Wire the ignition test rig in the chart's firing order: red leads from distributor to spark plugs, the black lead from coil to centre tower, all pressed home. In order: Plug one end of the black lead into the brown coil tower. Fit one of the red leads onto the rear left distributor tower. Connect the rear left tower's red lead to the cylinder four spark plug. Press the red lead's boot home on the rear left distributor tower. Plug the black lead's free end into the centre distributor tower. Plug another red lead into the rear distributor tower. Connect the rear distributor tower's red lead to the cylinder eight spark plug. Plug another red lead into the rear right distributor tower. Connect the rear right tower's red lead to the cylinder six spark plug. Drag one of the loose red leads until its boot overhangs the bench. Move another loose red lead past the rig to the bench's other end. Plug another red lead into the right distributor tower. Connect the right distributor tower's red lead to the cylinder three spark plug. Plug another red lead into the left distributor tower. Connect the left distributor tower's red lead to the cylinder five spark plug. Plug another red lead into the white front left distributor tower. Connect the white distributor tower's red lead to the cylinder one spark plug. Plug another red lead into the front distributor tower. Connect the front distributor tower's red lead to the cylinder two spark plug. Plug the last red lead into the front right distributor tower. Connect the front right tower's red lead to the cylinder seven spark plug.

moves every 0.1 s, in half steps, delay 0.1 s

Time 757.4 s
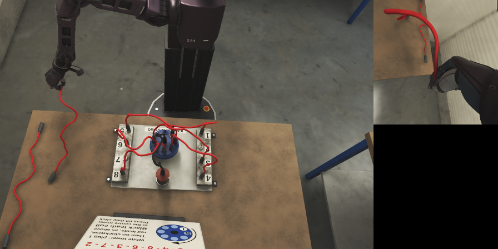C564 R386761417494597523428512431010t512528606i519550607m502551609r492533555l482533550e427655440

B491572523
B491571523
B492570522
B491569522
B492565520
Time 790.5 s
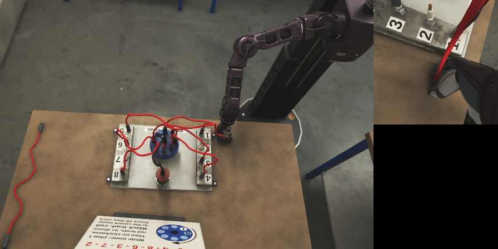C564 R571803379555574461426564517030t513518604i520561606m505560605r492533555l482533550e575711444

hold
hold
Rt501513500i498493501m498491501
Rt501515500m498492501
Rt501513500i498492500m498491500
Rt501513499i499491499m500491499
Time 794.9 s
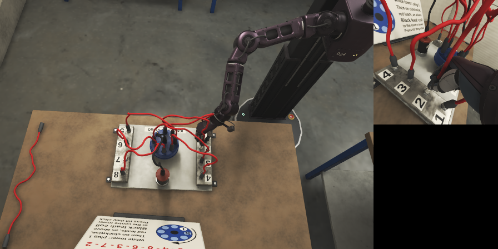C564 R539779366506594467401500484010t509529606i518550607m503552609r492533555l482533550e574706443

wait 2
R503510499503500503500
R506520496506500507500
R506526496507500510500
R505522498507500510500
R504516500
R504510502
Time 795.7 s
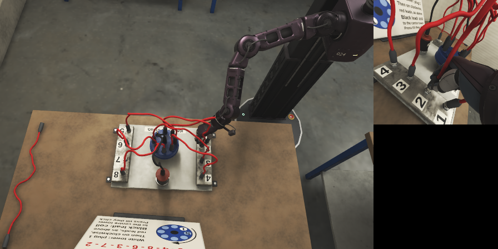C564 R540784365500596471401496484010t509529606i518550607m503552609r492533555l482533550e575709440

hold
R502502501
R502502501
R502504501
hold
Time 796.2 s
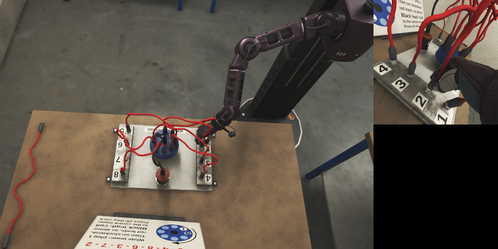C564 R540786365500596471401495484010t509529606i518550607m503552609r492533555l482533550e576710439

hold
hold
R503502499497500501500
R503504499497500503500
R503512499
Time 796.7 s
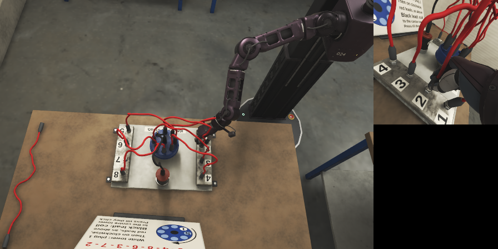C564 R540786365499596471401494484010t509529606i518550607m503552609r492533555l482533550e576711439

R503520499
R503526499
R505528498
R505526498
R503522497
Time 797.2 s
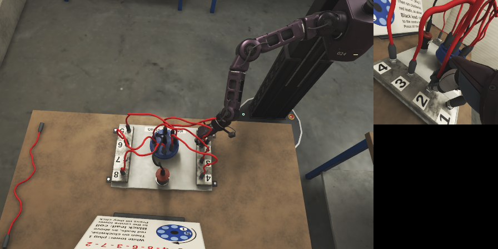C564 R540788365498595470401493484010t509529606i518550607m503552609r492533555l482533550e577712438

hold
hold
hold
hold
R503508497
R501502498
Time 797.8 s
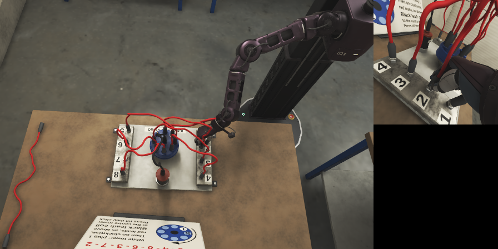C564 R540789366498595470402493484010t509529606i518550607m503552608r492533555l482533550e577713438

R501498498
R503496499
R503496499
hold
hold
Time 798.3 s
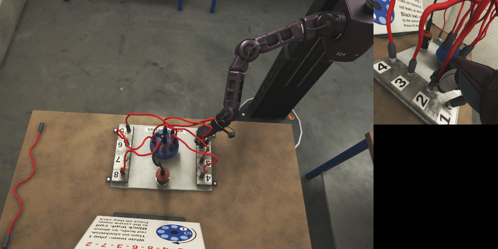C564 R539788365498595470401493484010t509528606i518549607m503552609r492533555l482533550e577712439

R503500499t500503499i500495499m501493498
R502494501t501500500i501500500m500499500
R505460513t500498500i499502500m500502500
R513424530t500497500i499504500m499504500
R539418544t501492499i499509499m500508498
R571438547t502488499i500513497m501511497
R593464542t503491499i501512496m502508497
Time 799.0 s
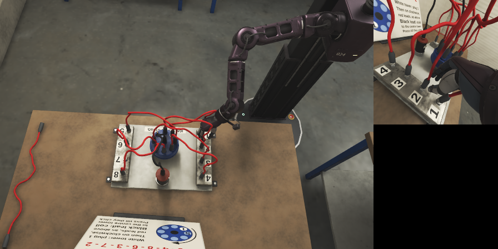C564 R544776371498595470402493484023t510522605i517557607m503558608r492533555l482533550e573704446

R597480537t502496499i502506498m502503498
R588490529i502500500
R573492522t501501500i501497501m501499500
R546496514i501497501
R523500508
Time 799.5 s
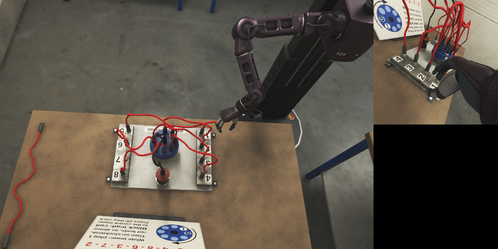C564 R565771379498595470402493484035t512516604i520563605m505563605r492533555l482533550e571698453

hold
hold
R500502500
hold
hold
